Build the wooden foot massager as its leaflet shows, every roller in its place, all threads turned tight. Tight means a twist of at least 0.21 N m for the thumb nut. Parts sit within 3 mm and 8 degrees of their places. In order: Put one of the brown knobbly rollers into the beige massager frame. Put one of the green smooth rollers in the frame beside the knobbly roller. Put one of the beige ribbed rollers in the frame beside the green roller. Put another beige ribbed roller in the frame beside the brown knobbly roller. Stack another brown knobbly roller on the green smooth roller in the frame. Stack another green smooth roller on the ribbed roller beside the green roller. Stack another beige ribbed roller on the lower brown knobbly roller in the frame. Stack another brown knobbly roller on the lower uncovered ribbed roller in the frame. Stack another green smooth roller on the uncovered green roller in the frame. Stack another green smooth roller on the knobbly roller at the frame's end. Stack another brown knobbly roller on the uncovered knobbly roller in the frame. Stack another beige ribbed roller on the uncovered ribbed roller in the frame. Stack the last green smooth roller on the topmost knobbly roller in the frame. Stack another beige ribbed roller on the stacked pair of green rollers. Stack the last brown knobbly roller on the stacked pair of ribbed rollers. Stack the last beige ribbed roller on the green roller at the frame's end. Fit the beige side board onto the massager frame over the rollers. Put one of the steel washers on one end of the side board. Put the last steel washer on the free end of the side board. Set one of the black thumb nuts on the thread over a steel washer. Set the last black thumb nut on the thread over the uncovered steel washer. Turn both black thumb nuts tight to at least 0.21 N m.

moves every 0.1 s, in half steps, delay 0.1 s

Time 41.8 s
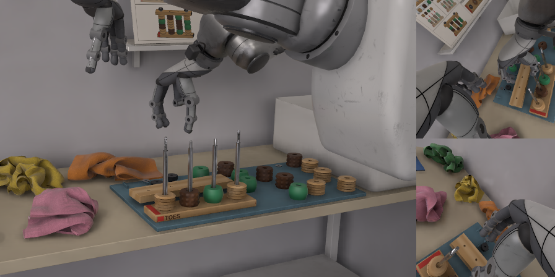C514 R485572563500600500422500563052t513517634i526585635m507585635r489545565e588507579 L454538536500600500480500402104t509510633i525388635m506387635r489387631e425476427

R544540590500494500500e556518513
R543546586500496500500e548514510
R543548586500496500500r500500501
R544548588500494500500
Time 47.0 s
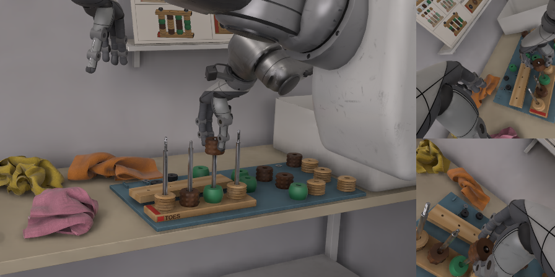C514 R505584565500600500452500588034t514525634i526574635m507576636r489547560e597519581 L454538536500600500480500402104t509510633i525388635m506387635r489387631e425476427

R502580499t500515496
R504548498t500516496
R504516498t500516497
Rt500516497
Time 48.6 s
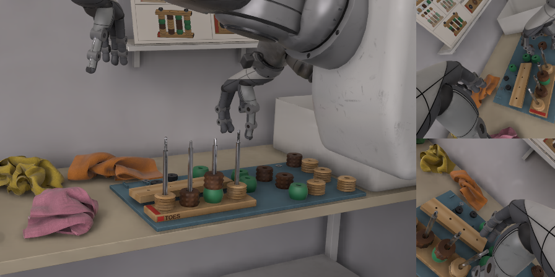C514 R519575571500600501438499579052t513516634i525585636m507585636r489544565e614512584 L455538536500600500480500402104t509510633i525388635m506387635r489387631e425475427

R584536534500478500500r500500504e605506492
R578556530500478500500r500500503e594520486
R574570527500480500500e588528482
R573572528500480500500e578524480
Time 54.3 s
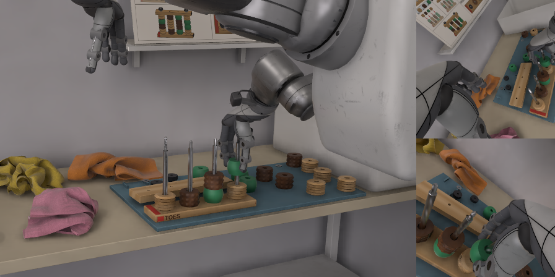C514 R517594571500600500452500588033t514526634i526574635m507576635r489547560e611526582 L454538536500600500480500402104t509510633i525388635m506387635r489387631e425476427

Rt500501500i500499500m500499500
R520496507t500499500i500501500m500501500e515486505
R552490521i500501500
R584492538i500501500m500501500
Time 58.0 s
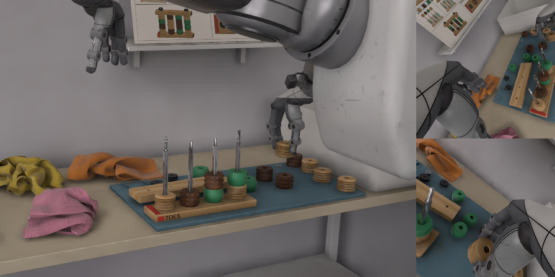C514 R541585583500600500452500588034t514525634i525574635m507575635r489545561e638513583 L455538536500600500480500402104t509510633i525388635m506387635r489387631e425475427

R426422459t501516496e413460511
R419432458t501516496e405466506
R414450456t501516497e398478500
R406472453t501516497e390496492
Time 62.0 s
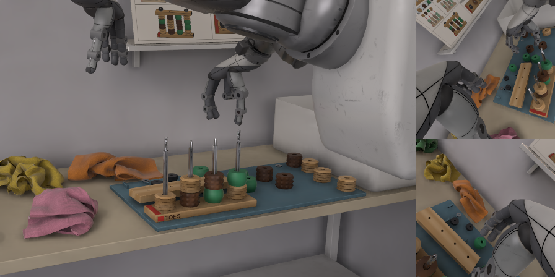C514 R511572584500600501427500569055t513515634i526586635m507586636r489544569e616504585 L455538536500600500480500402104t509510633i525388635m506387635r489387631e425476427

R560564575498476501500e564524497
R559568573500476500500e552520495
R558568571501476502500e542518495
R556564572501476502500
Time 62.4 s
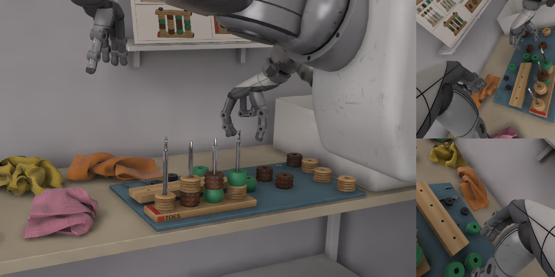C514 R523586599501600500416501555055t513515634i526586635m507586636r489544571e630508584 L455538536500600500480500402104t509510633i525388635m506387635r489387631e425476427

R557568567500478500500
R546558557500482500500
R534554540501486502500
R517532521501492502500
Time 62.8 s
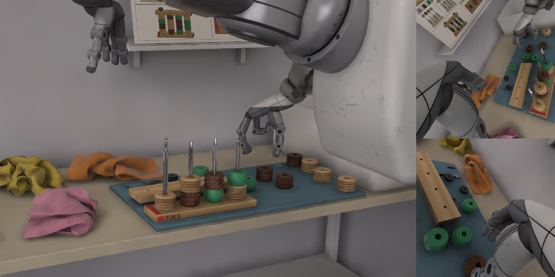C514 R534600613500600500409500541055t513515634i526586635m507586636r489544571e634510584 L455538536500600500480500402104t509510633i525388635m506387635r489387631e425476427

hold
hold
hold
hold
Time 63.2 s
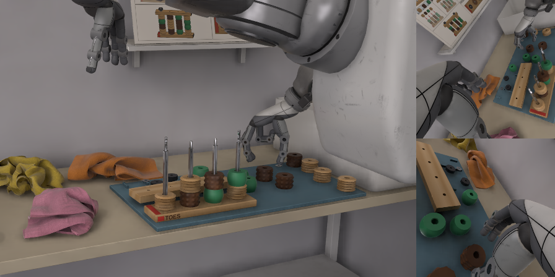C514 R536604616500600500407500537055t513515634i526586635m507586636r489544571e634511584 L455538536500600500480500402104t509510633i525388635m506387635r489387631e425476427

hold
R501500497
hold
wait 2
R501518497t501504500i500496500m500496500
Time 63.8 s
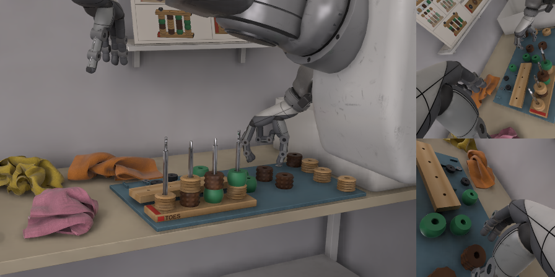C514 R536604616500600500407500537055t513515634i526586635m507586636r489544571e634511584 L455538536500600500480500402104t509510633i525388635m506387635r489387631e425476427

R501536497t501507500i500493500m500492500
R501540497t502510500i500490500m500490499
R500528500t502510500i500490500m500494499
R502514499t501505500i500495500m500494500
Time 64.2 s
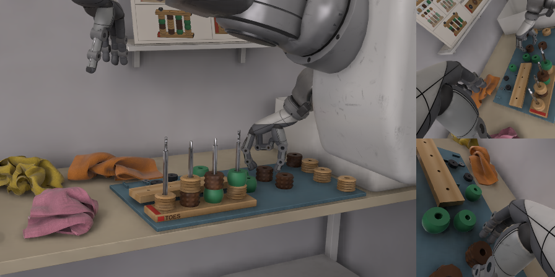C514 R536610616500600500407500537041t514521634i526579635m507578636r489544571e633516583 L455538536500600500480500402104t509510633i525388635m506387635r489387631e425476427

Rt500499500i500499500m500499500
Rt500505499i499498499m500497499
Rt501512498i499495499m500495498r500500497
Rt501514497i499495499m500494498
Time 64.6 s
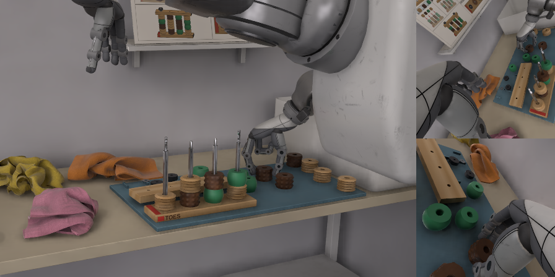C514 R536612616500600500407500537036t514523634i526575635m507576635r489544571e633518583 L455538536500600500480500402104t509510633i525388635m506387635r489387631e425476427

R500494496t501514497i499493499m500493498r500500497
R489468483t501514497m500492498r500500497
R473438468500502500500t501514497r500500497
R456428447500504500500t501515496i499492498m500491497r500500497
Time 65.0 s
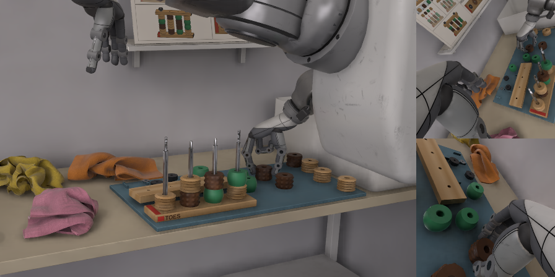C514 R535610615500600500407500538034t514525634i525574636m507576635r489544567e633517583 L455538536500600500480500402104t509510633i525388635m506387635r489387631e425476427

R445432432500506500500t501516496r500501497e472480505
R439440424499506498500t501516496r500501497
R436440425500506500500t501516497r500501497
R436444425500506500500t501516497r500501498
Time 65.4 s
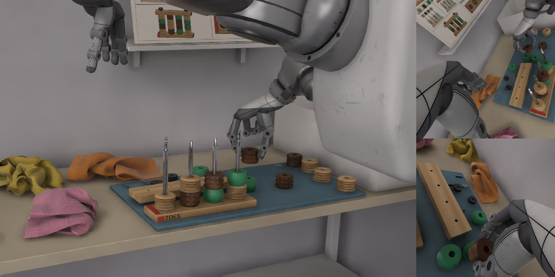C514 R524596602500600500409500541033t514525634i526574635m507576635r489545563e630512584 L455538536500600500480500402104t509510633i525388635m506387635r489387631e425476427

R438444424500506500500t501516497
R438442424500504500500t501516496r500502499e438480502
R437444422500504500500t501516496e433478500
R434446421500506500500t501516496e425478497
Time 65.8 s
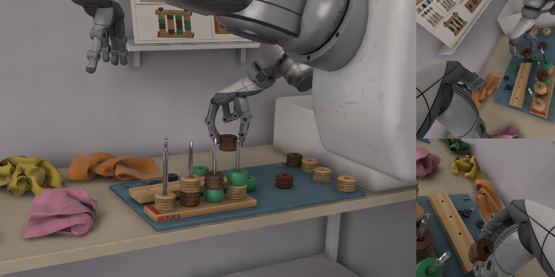C514 R511585587500600500411500545034t514525634i526574635m507576635r489546561e619510585 L454538536500600500480500402104t509510633i525388635m506387635r489387631e425476427

R433450420498506501500t501516496e419482493
R434454421500506500500t501516496e415486488
R435456419500506500500t501516497e415484484
R434460417500506500500t501516497e413484478
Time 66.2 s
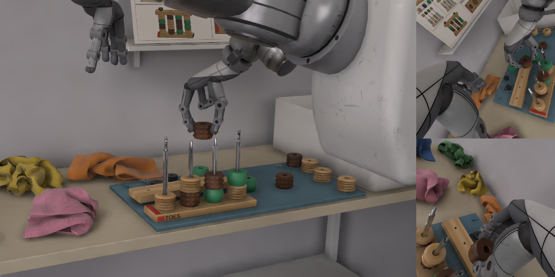C514 R496574571500600500413500549033t514525634i526574635m507576635r489547560e603506584 L454538536500600500480500402104t509510633i525388635m506387635r489387631e425476427

R436462421500504500500t501516497e413484474
R446478434500504500500t501516496e423492476
R460494452t501516496
R480502474t501516496
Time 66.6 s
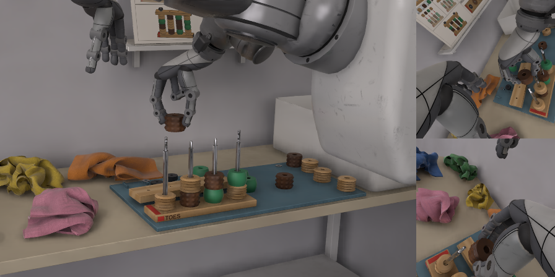C514 R483568555501600500415500552034t514525634i526574635m507575635r489547560e586502579 L454538536500600500480500402104t509510633i525388635m506387635r489387631e425476427

R496498491t501516496
Rt501516496
Rt501516497
Rt500516497
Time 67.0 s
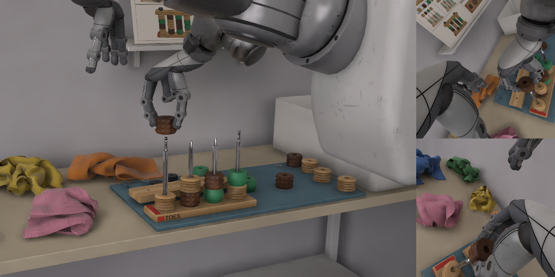C514 R480568552500600500415500552033t514525634i526574635m507576635r489547560e582503577 L455538536500600500480500402104t509510633i525388635m506387635r489387631e425476427

Rt500516497
Rt501516496
R503498501t500516496
Rt500516496
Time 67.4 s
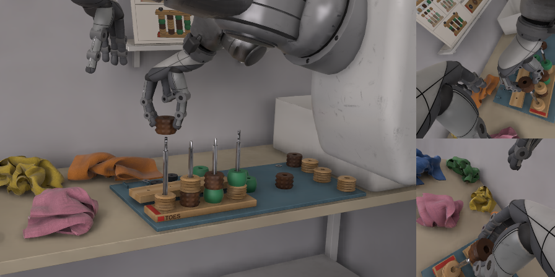C514 R480568552500600500415500552034t514525634i526574635m507575635r489547560e582503577 L454538536500600500480500402104t509510633i525388635m506387635r489387631e425476427

Rt500516496
Rt500516496
Rt500516496
R504506498t500516497
R503524497t500516497
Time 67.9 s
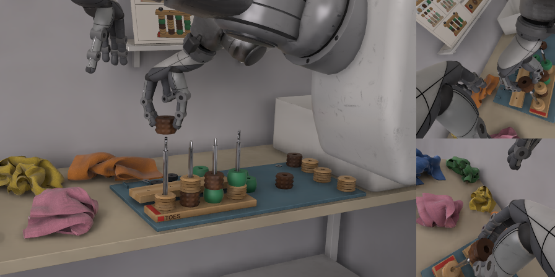C514 R480568552500600500415500552033t514525634i526574635m507576635r489547560e582503577 L454538536500600500480500402104t509510633i525388635m506387635r489387631e425476427

R503536497t500516497
R503536497t500516496
R504532498t500516496
R502526499t500516496
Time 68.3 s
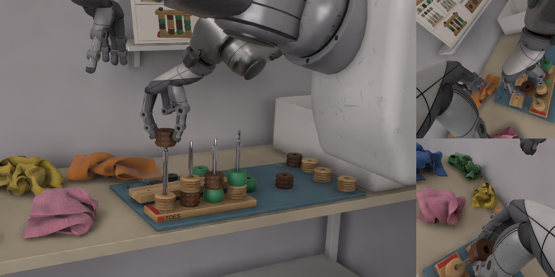C514 R480575552500600500415500552033t514525634i526574635m507575635r489547560e582508577 L454538536500600500480500402104t509510633i525388635m506387635r489387631e425476427

R502534499t500516496
R504556498t500516496e495538493
R504572498t500516497i500493499m499492498e496550491
R503574501t500516497e498554490
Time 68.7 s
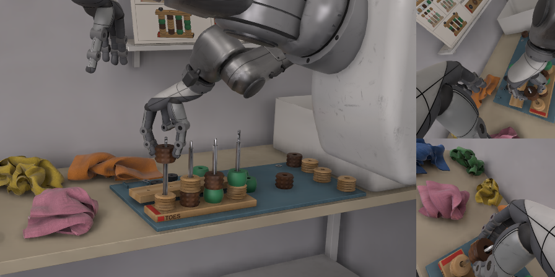C514 R480585552501600500415501552033t514525634i526574635m507575635r489547560e581514576 L454538536500600500480500402104t509510633i525388635m506387635r489387631e425476427

R504554498t500516496e496542491
R504524498t500516496i499494498
Rt500516496
R502498499t500516496
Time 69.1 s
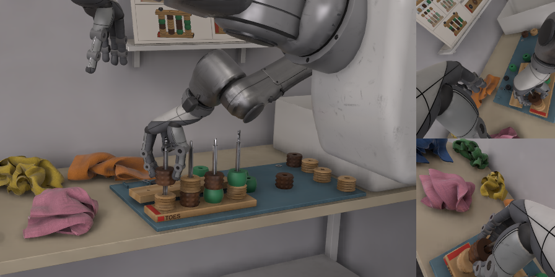C514 R480594552500600500415500552033t514525634i527573635m506575635r489547560e581522575 L454538536500600500480500402104t509510633i525388635m506387635r489387631e425476427

Rt500516496
Rt500508499i499497500m500496499
Rt500501500i500500501m500500501
R504480500t500499500i500501500m500501500
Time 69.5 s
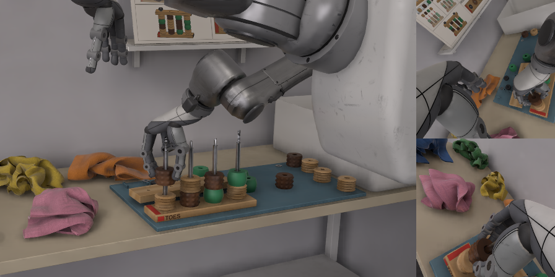C514 R480594552500600500415500552034t514524634i526574636m506576636r489547560e581522575 L454538536500600500480500402104t509510633i525388635m506387635r489387631e425476427

R506444504
R513416514t500500499i500501499m500501499e513438516
R525406528t500499500i500501500
R540418548t499496500i500504500m500505500
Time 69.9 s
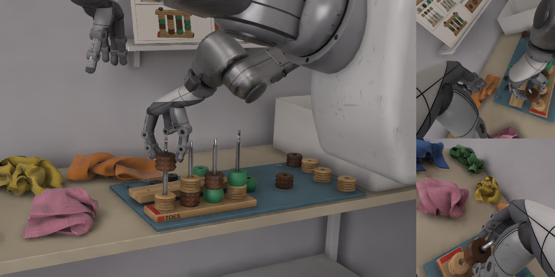C514 R481583554500600500415500552038t514523634i527576635m506577635r489547560e583515577 L454538536500600500480500402104t509510633i525388635m506387635r489387631e425476427

R552442567t499493500i499509500m500508500r500498505
R559472579t499494500i499509500m500508500e573474523
R563498582r500499506e571486520
R563518582r500499506e572502515
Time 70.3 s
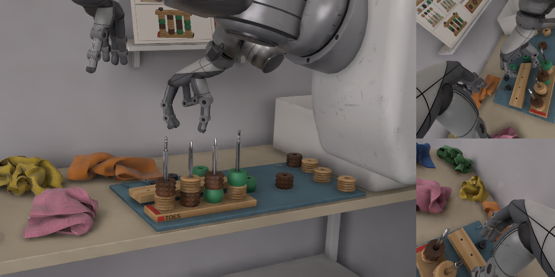C514 R492573568500600500415500552053t513516634i526585635m506586635r489545565e596506582 L455538536500600500480500402104t509510633i525388635m506387635r489387631e425476427

R559532579e567512511
R559544577r500499503e560522507
R557556574r500499502e552528504
R556562570500502500500e548536501
